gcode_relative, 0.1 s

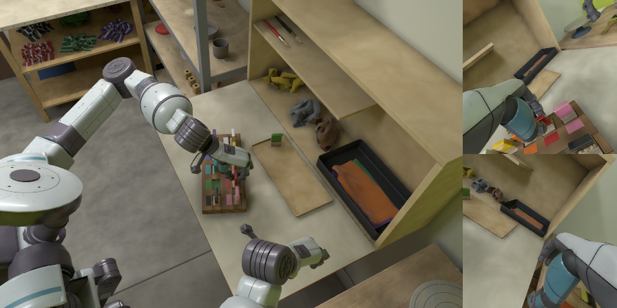R 714 -361 148, 0 0 -100, 100 0 0, 74, tips 21 10 153, 30 105 154, 5 106 155. L 717 10 78, 7 2 -100, -94 34 -6, 8, tips 22 -44 153, 30 -71 154, 6 -73 154. Base. Camera 418 -595 1088, 26 55 -80, 90 -43 0

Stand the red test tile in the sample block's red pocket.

T2 G91 G1 X-0.2 Y0.0 Z-1.3 A0.0 B0.0 C0.0 S0.0
